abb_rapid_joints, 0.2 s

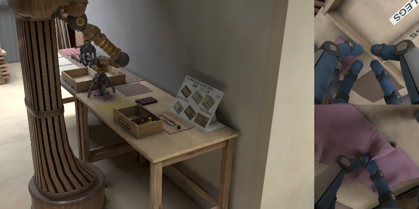R joints 3 47 -102 86 47 -79 2, 419 185 872, 0 0 -100, -1 100 0, 0, tips 0 -9 181, 116 0 177, 0 11 181, -116 0 177. L joints 83 88 -126 133 62 -66 -33, 409 398 1069, 0 0 -100, -1 100 0, 28, tips 0 24 179, 24 0 179, 0 -24 179, -24 0 179. Torso joints 599. Base. Camera -839 -2602 2045, 50 77 -39, 84 -54 1
T_ROB_R: MoveAbsJ [3.0,46.9,-101.9,86.1,46.8,-78.8,1.8], vmax, fine, tool0;
T_ROB_R: g_MoveTo 0.0;
T_ROB_R: Set_thumb [0.0,-8.8,180.8];
T_ROB_R: Set_index [115.8,0.0,177.0];
T_ROB_R: Set_middle [0.4,10.6,180.9];
T_ROB_R: Set_ring [-115.8,-0.3,176.9];
T_ROB_L: MoveAbsJ [82.9,88.4,-125.7,132.7,62.3,-65.9,-33.2], vmax, fine, tool0;
T_ROB_L: g_MoveTo 28.3;
T_ROB_L: Set_thumb [0.0,24.0,178.6];
T_ROB_L: Set_index [23.9,-0.2,179.1];
T_ROB_L: Set_middle [-0.2,-23.8,179.1];
T_ROB_L: Set_ring [-23.7,0.0,179.0];
Set_torso [598.6];
Set_base [0.0,0.0,0.0];

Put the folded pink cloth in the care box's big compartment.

T_ROB_R: MoveAbsJ [3.0,47.0,-101.9,86.3,46.9,-78.9,1.9], vmax, fine, tool0;
T_ROB_R: Set_thumb [0.0,1.8,175.5];
T_ROB_R: Set_index [116.3,0.0,177.0];
T_ROB_R: Set_middle [0.4,-2.4,173.9];
T_ROB_R: Set_ring [-115.1,-0.3,177.2];
T_ROB_L: g_MoveTo 28.4;
T_ROB_L: Set_thumb [0.0,24.1,178.6];
T_ROB_L: Set_index [23.4,-0.2,179.0];
T_ROB_L: Set_middle [-0.3,-23.9,179.1];
T_ROB_L: Set_ring [-24.0,-0.2,179.4];
Set_base [0.1,0.0,0.0];
